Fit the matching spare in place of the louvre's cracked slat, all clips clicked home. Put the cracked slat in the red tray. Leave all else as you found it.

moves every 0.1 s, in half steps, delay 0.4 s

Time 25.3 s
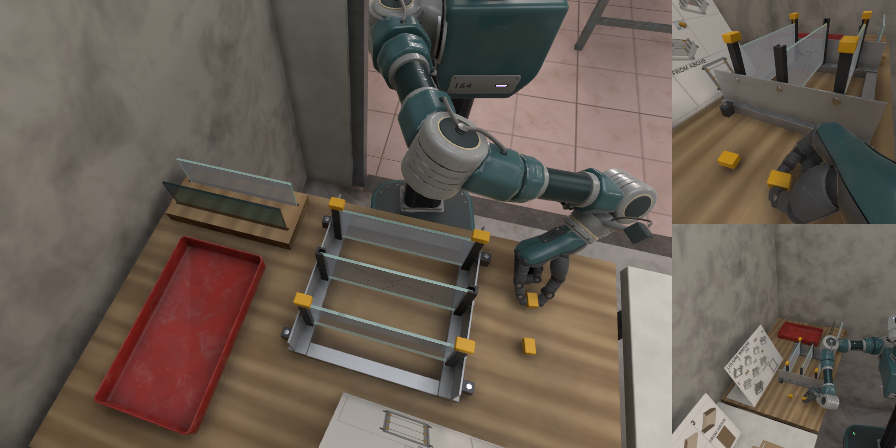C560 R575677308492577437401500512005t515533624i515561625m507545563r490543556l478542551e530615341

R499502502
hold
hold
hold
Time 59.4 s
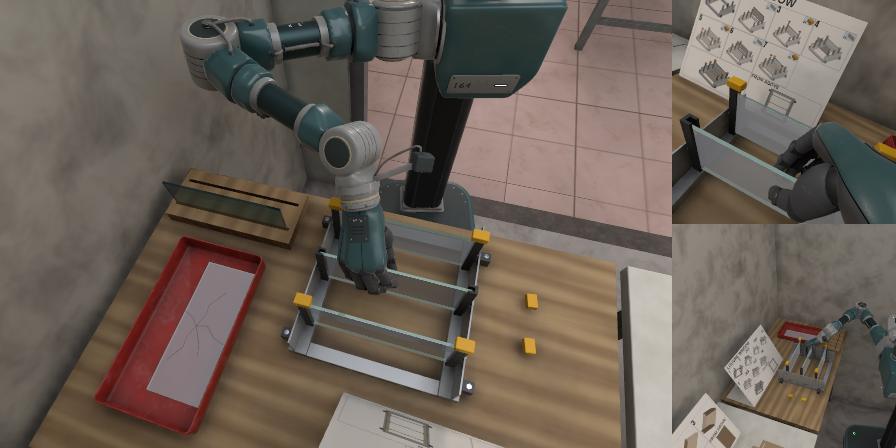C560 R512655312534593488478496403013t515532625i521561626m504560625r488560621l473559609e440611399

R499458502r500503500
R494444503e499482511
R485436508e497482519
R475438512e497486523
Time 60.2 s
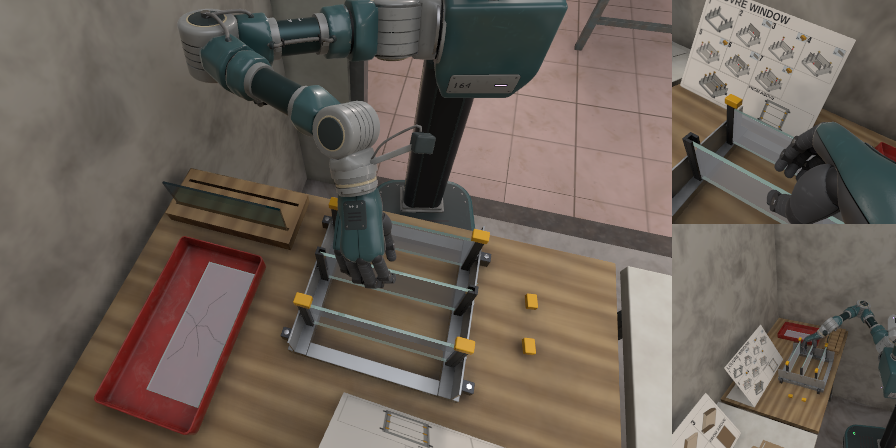C560 R509642313534593488478496403022t515529624i521565625m504566625r488566622l473567609e439607402

hold
hold
hold
R502500501
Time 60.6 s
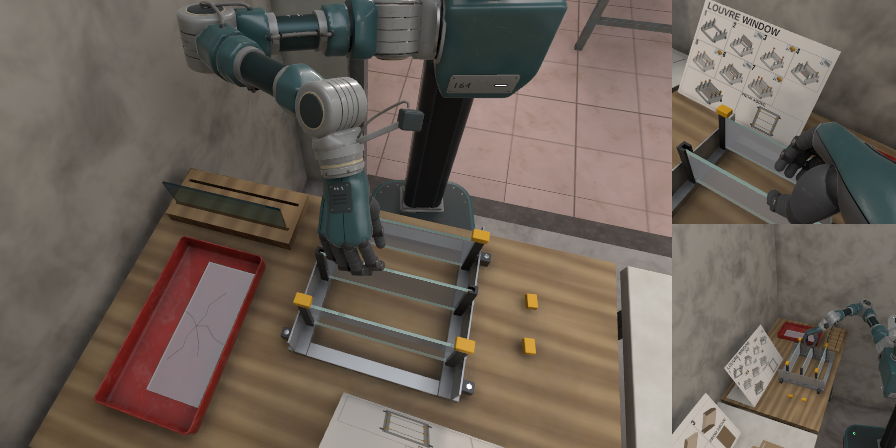C560 R506637314534593488478496403022t515529624i521565625m504566625r488566622l473567609e439607404

R503500499
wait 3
Rt500498500i500502500m500499500
Rt500490501i499512502m500492494r500495497l500499500
Rt500476502i497525502m501479476r501482485l503488495
Rt500468500i495531500m502478459r502473463l506474480
Rt500469497i495528496m502487462r502480454l506473462
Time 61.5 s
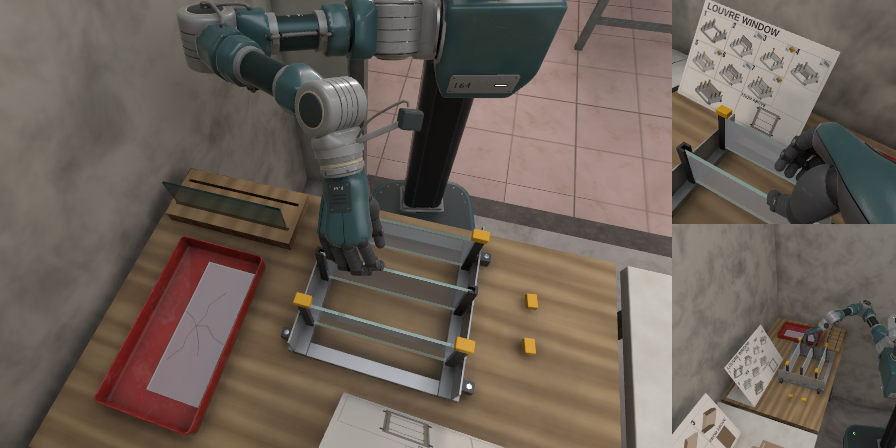C560 R506636314534593489478496403022t515529624i521565625m504566625r488566622l473567609e439607404

Rm501499475r501492465l502485460
Rm500501488r500501480l500496472
Rt500496499r500500495l500500490
Rm500500497r500500498l501500498
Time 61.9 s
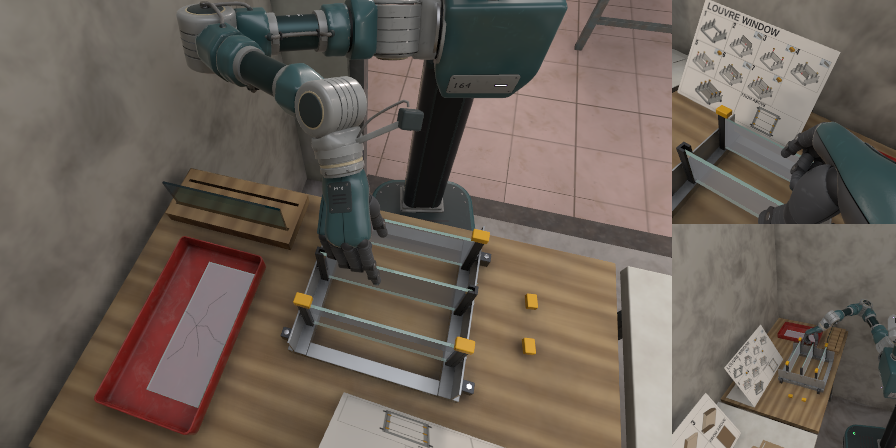C560 R506636314534593489478496403051t515502626i517594627m506543593r489542596l478548597e439607404

Rt500504501i500499500r500501498l501501497
R508502502498504499500t500513501i500494500
R515500501498510499500t500517501i500490500
R530500503496518498500t500514500
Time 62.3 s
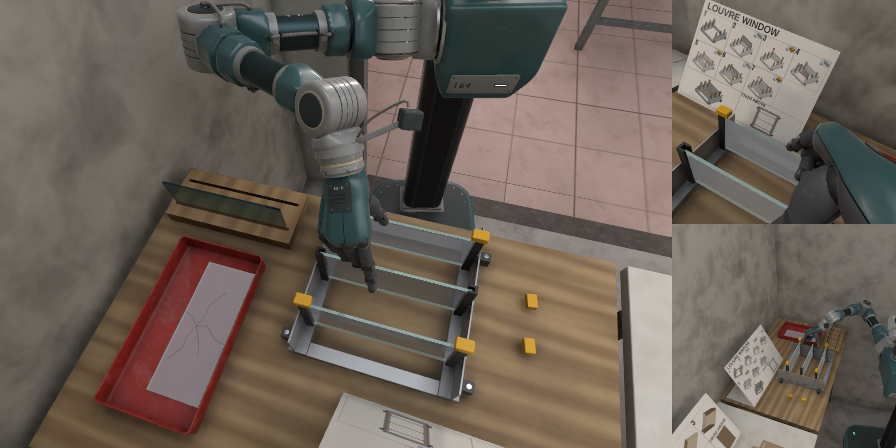C560 R506636314534593488478496403070t515488623i515601625m506543575r490539569l479538563e439607404

R546500504496526495500t500513500i500491499
R556500505494532494500t500513500i500489500
R562500504494536494500t500513500i500488500
R564500503494536494500t500511500i500487500
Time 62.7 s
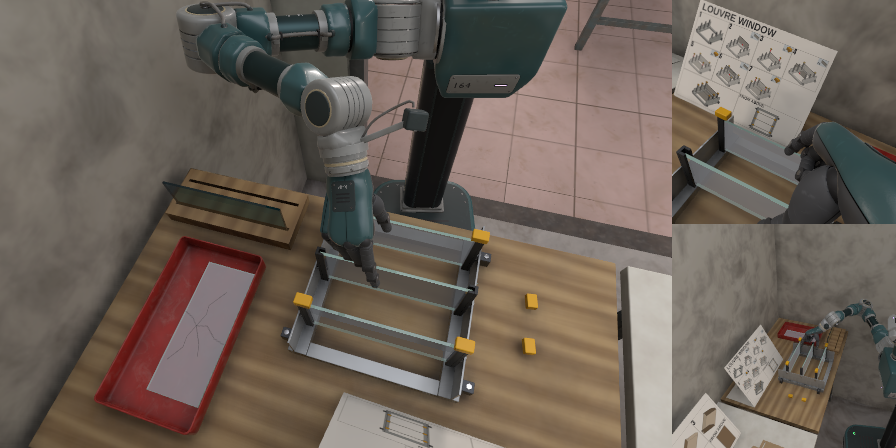C560 R508636314534593485471495404049t515504624i515591626m506544574r490540566l479539560e440606402

R564500503495536493500t500509500i500488500
R563500505495538493500t500508500i500488500e560450428
R563500505494538494500t500507500i500495500
R565500506494538494500t500502500i500496500
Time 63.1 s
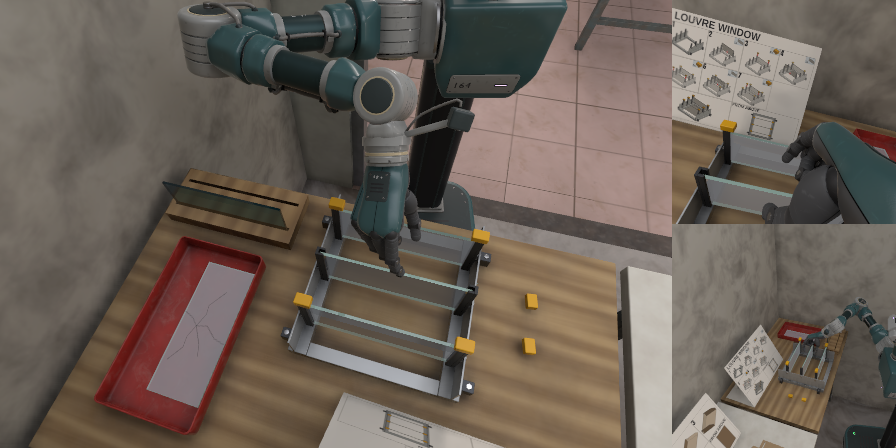C560 R518636314533591474451493413030t515517624i515580625m506544574r490540566l479539560e443601394

R564500503495538493500i500499500
R564500503495538493500t500502499i500494499m500500499r500500499
R565500506494536494500t500502500i500499500m500499500r500499500e600460441
R565500506494536494500t500505499i500495499m500500499r500500499e607450453
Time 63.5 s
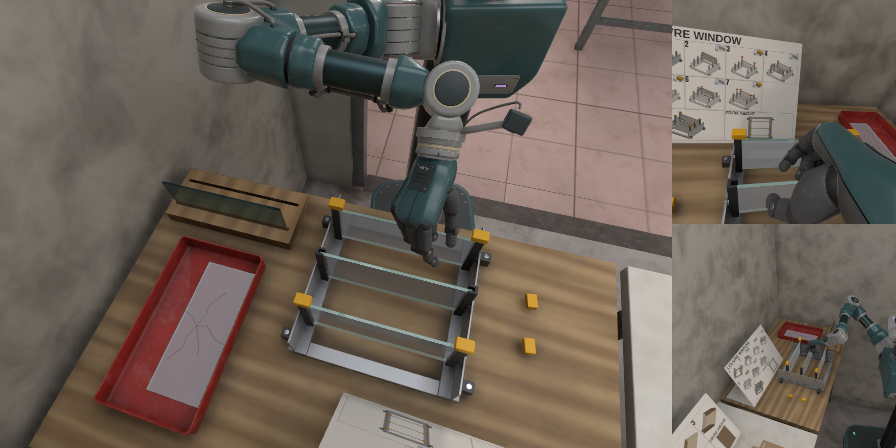C560 R532635314527588460427492432015t515526624i515568625m506544574r490540566l479539560e459590375

R564500503494538494500t500498500i500502500m500500501r501500500e612448465
R563500502494538494500t500499500r500501500e614452475
R564500503494538494500e613458484
R563500505494538494500t500500501e612464490
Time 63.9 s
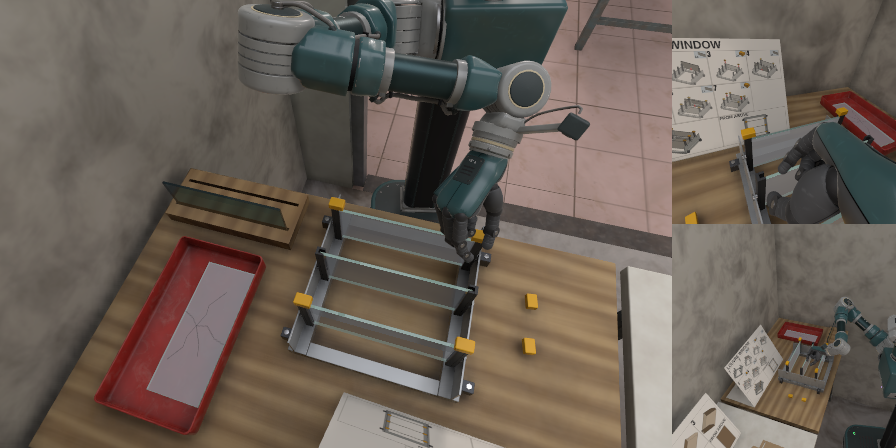C560 R545635314519585450412493454011t515528624i515565625m506543574r490540566l479539559e480582362

R564500503494536494500e611470496
R563504502494536494500e603486494
R563512502492536493500e591516483
R549540502494528494500e563560459
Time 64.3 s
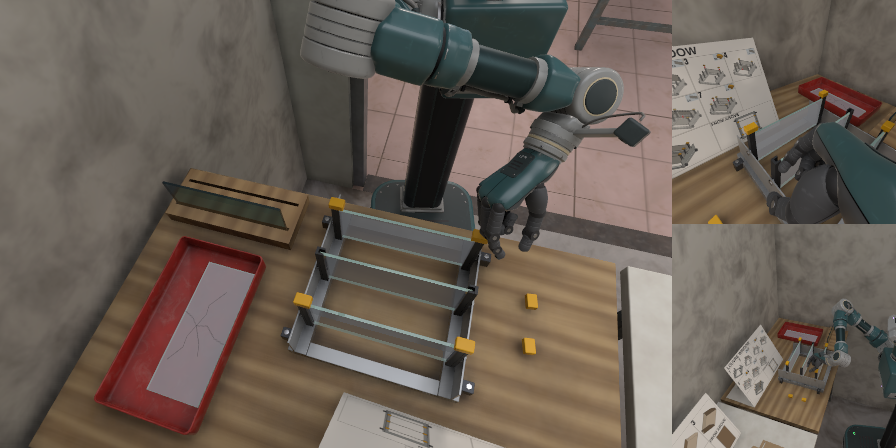C560 R556635313509582443403495476013t515527624i516566625m506544575r490541566l479539559e498574358

R533570502497520496500e537594445
R520594502499512497500e524600447
R517604502499508497500e524590460
R514598503498506499500e522580471
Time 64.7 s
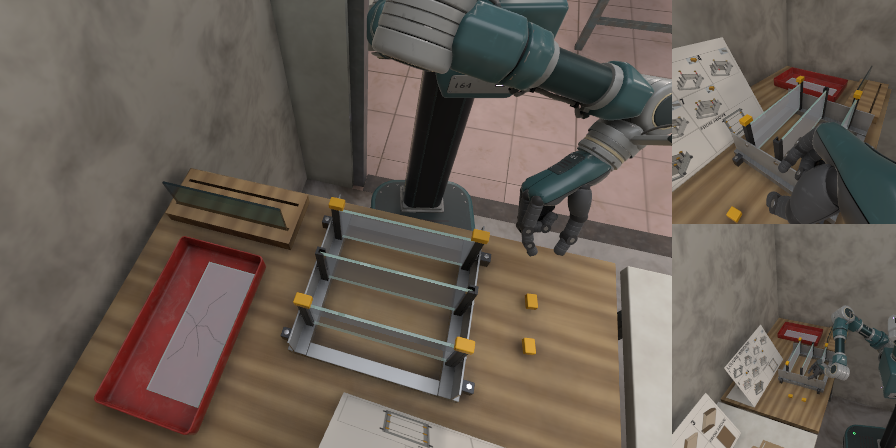C560 R568636313497579438400498503013t515527625i516566625m506544575r490541566l479539559e519572356

R512586502498504499500e520572479
R514572503e519560485
R515558501e515548490
R512542502e513536493
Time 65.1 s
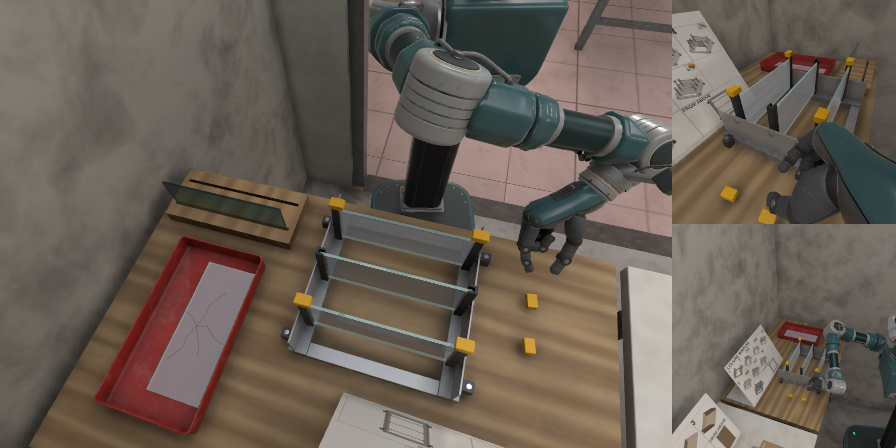C560 R572655313493578438401500511013t515527625i516566625m506544575r490541566l479539559e526591346

R506526501e506522497
R504514502
hold
hold
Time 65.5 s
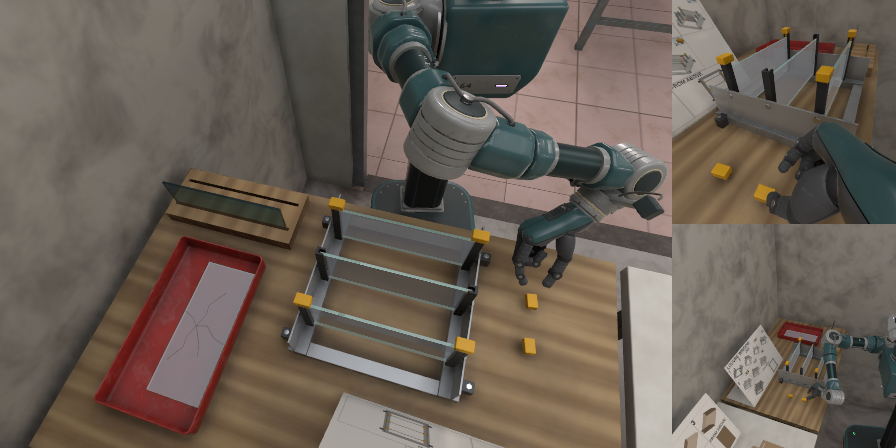C560 R575669313492578438401500513013t515527625i516566625m506544575r490541566l479539559e530604342

hold
hold
hold
R499500502
R498500504
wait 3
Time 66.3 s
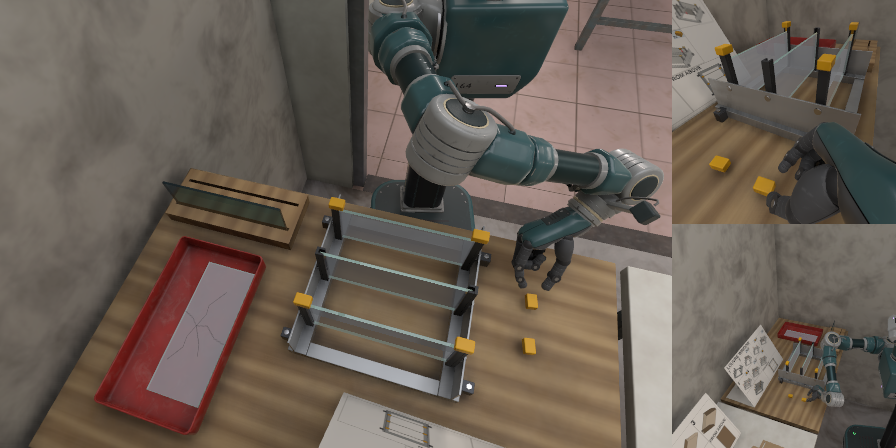C560 R576671313492578438401500512013t515527625i516566625m506544575r490541566l479539559e531607342

R501508494500502500500
R500516487498504499500
R501526482498504499500e500528496
R500528479497504501500t500501500i499499501e498538495
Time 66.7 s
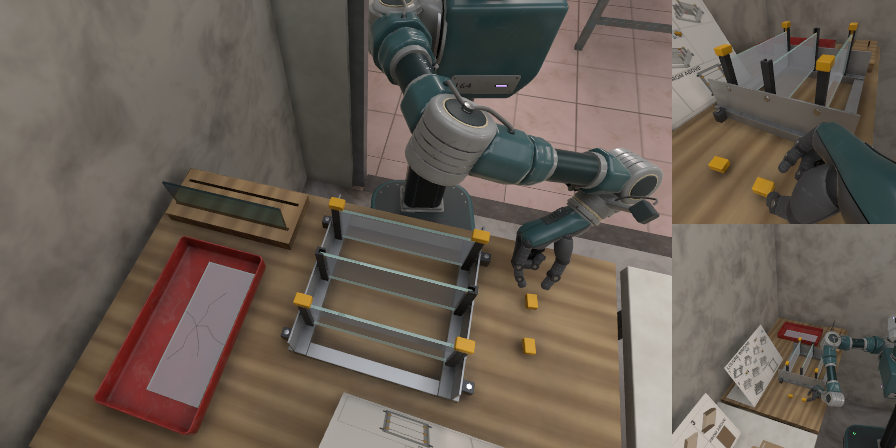C560 R576671314492578438401500512013t515527625i516566625m506544575r490541566l479539559e531607342

R498524483t500505499i500497500m500500499r500500499e502530496
R499518488t500503500i500499500r500499500e501520498
R499512493500500500500t500505500i500494500
Rt500504500
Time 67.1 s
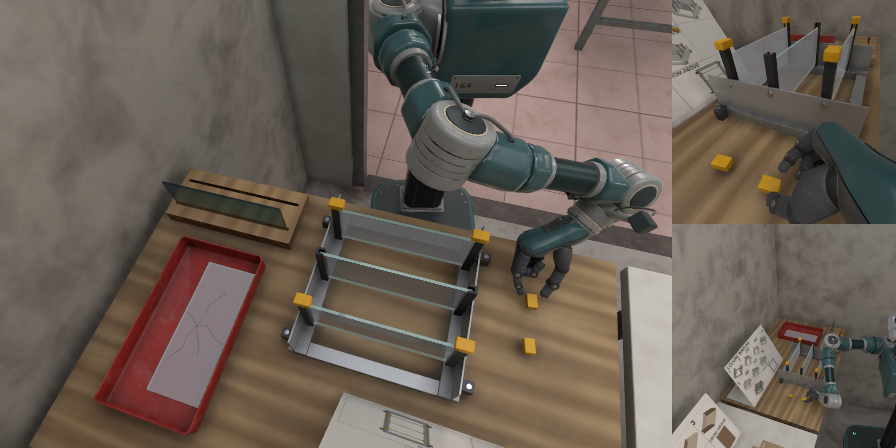C560 R576675310491578438401500515013t515527625i515566625m506544575r490541566l479539559e532610342

R500504500t500504500i500495500
Rt500502499
Rt501507498i502491497m500500499r500501499l500500499
Rt501513496i502486495m500500497r500500497l500500497
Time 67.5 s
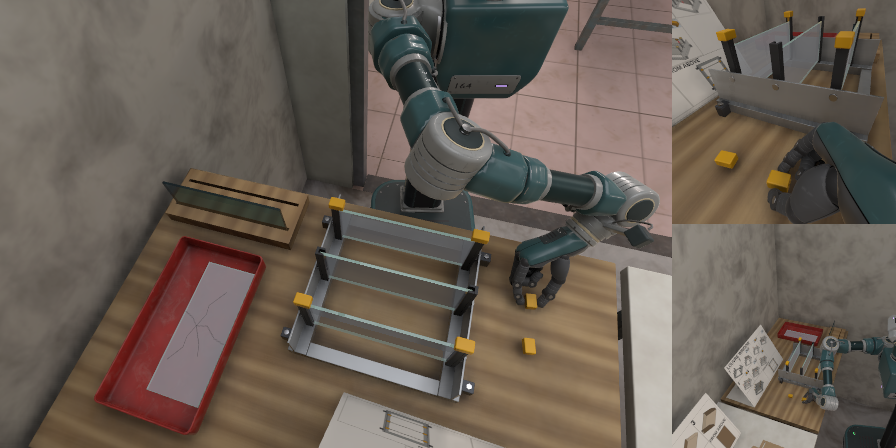C560 R575678308490577437401500516006t515532625i515563626m506544574r490540566l479539559e532615341

Rt501515496i502485495
Rt501516495m500500497r500500497
Rm500500497r500500497l501501498
Rm500500497l501501498
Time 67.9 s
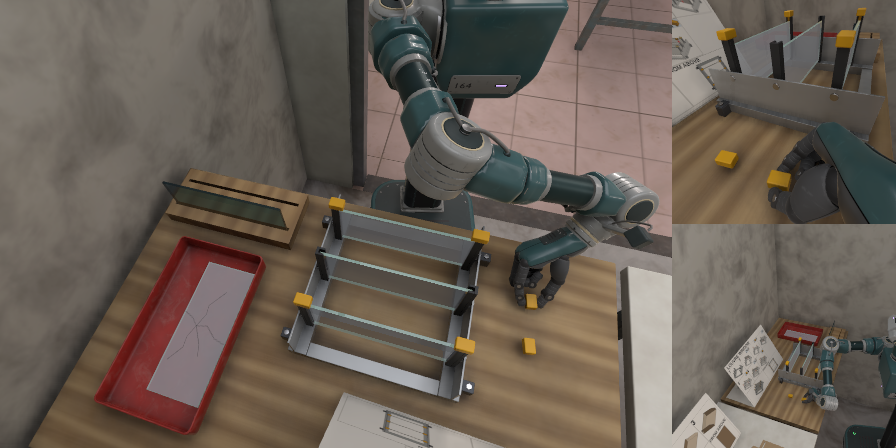C560 R575678308490577437401500516005t515532624i516560625m506544573r490540565l479539558e532615341

R499498502t501514495m500500497r500500497l501501498
R499488502m500500497r500500497l500500498
R499474502
R495452502500494500500t502514496m500500497r500501497l500500498
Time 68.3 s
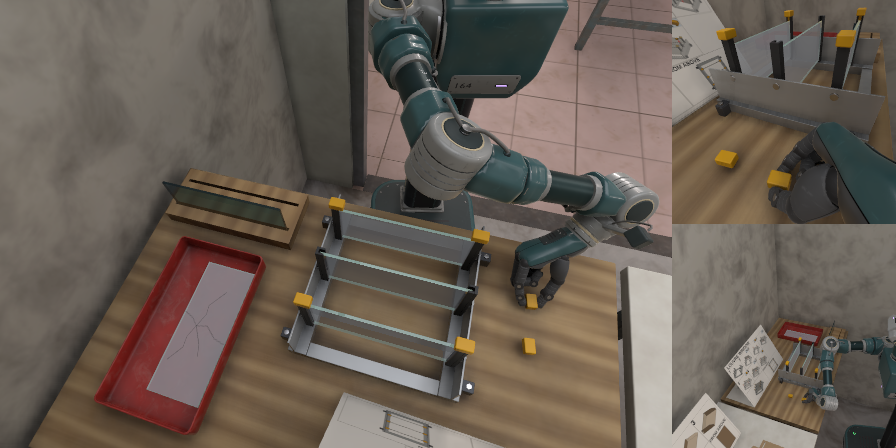C560 R575678308490577437401500516004t515533624i515560626m507544569r490540562l479540556e532615341

R488434501500486500500
R479422500500476500500m500500497l500501498
R473418499500466500500e436422513
R468416496500462500500m500501498r499501499e431400526
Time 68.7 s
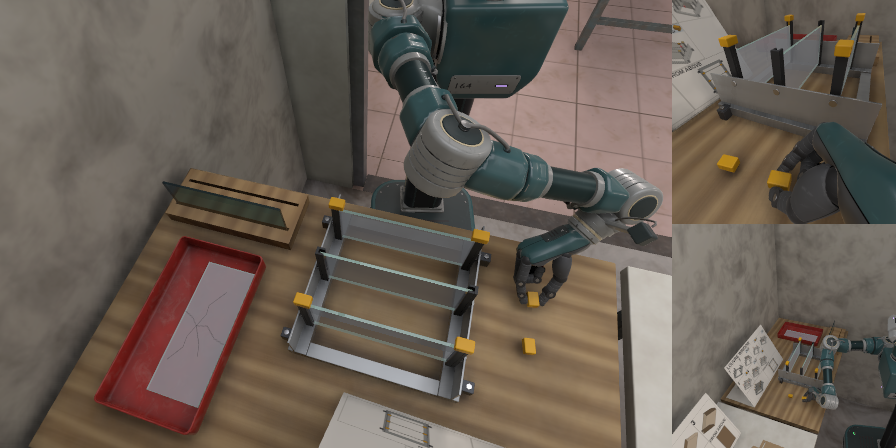C560 R575673308491577437401500514004t515533624i515561626m507544566r490540558l479540553e530612341

R468416496500462500500e434388542
R469420499499462502500e432398550
R469424499499462502500r500502499e422426547
R468436496500462500500e412454541
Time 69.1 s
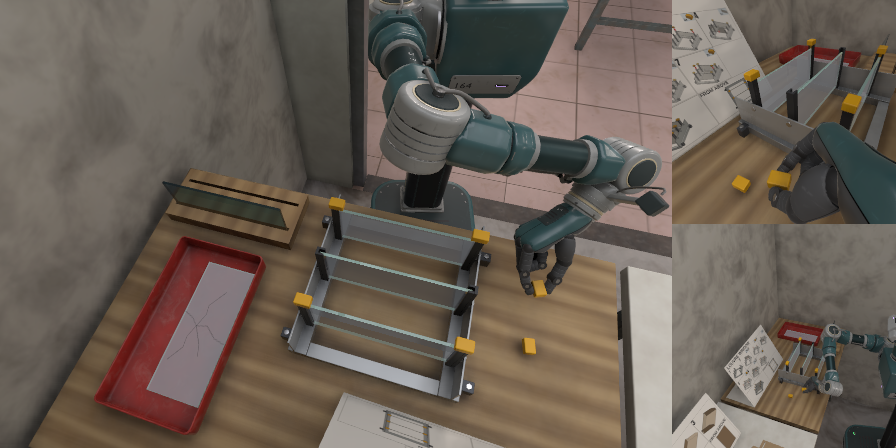C560 R571658307503577437400500496004t515533624i515561626m507544563r490541557l478541551e522601343

R469450495502464501500
R469466495500462500500
R470480497500462500500e407516529
R468488496500462500500e407526529
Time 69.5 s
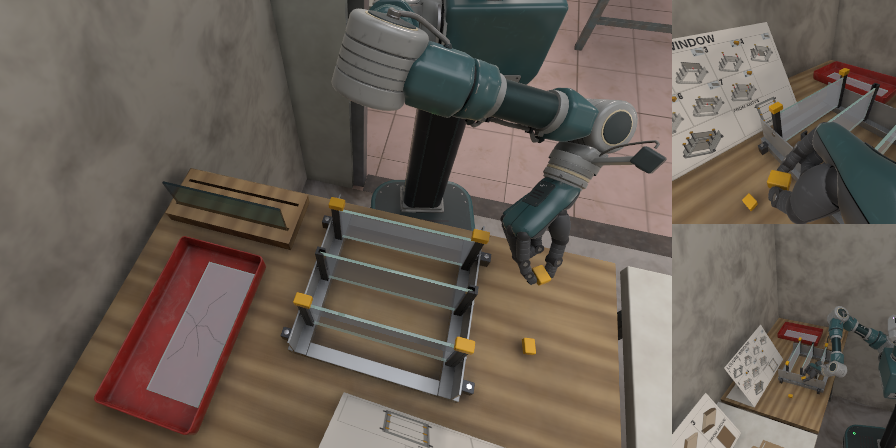C560 R564640306522577441406500466005t515533624i515561626m507545562r490543556l478541551e502579354

R469492495500462500500
R471494495500462500500
R470500497500462500500
R471504495499462502500
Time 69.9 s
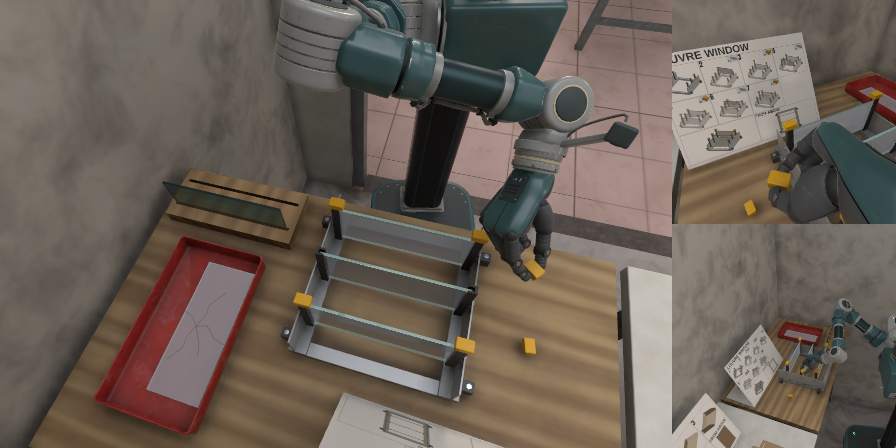C560 R559635306535578448417500444005t515533624i515561626m507545562r490543556l478541551e488579359

R469508495499462502500
R471512495500462500500
R471516495500462500500
R472516494498466499500
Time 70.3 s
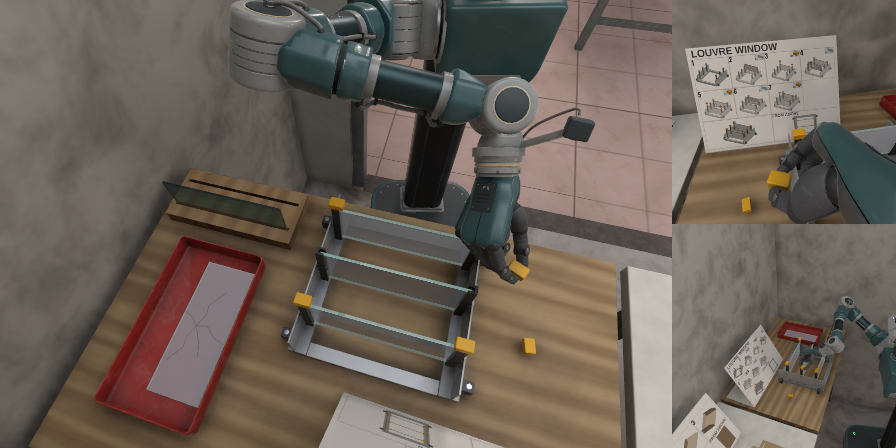C560 R553634305548578460435501424005t515533624i515561626m507545562r490543556l478541551e471585366

R472516494498470499500
R471520495500480500500e469520531
R470522497500488500500e477516526
R476520498
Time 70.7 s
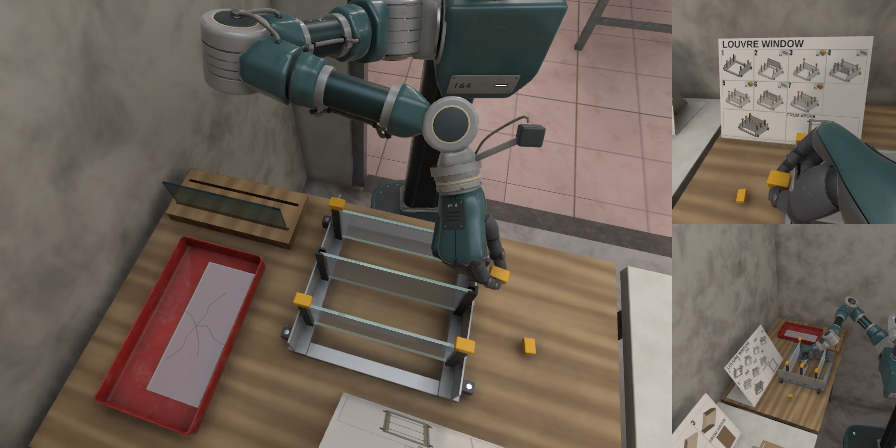C560 R547637304557578474458500409005t515533624i515561626m507545562r490543556l478541551e457593375

R485514499
R496508500
R499504502
hold
